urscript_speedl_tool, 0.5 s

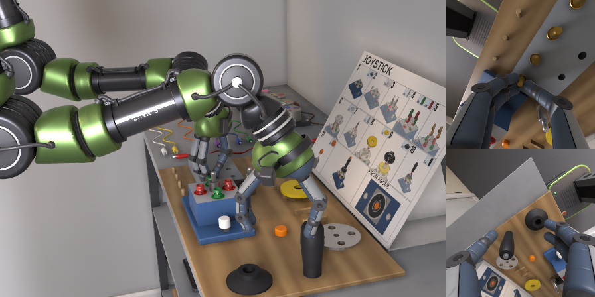R 60 460 819, -7 100 2, -96 -7 28, 76, tips 0 -47 146, 12 46 147, -12 46 147. L -57 545 1217, -10 99 -4, 75 11 66, 5, tips 0 13 146, 12 -11 147, -12 -7 147. Base. Camera 601, -2 37 93, 100 6 0

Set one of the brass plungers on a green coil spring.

speedl(in_tool([0.000, 0.000, 0.000, 0.00, 0.00, 0.00]), a=5) # right
rq_move(99) # right
set_thumb([0.000, 0.000, 0.000]) # right
set_index([0.000, 0.000, 0.000]) # right
set_middle([0.000, 0.000, 0.000]) # right
speedl(in_tool([-0.001, -0.002, 0.000, 0.00, 0.00, -0.02]), a=5) # left
rq_move(255) # left
set_thumb([0.000, -0.014, -0.007]) # left
set_index([0.000, 0.009, -0.003]) # left
set_middle([0.000, 0.001, -0.004]) # left
set_base([0.000, 0.000, 0.000])
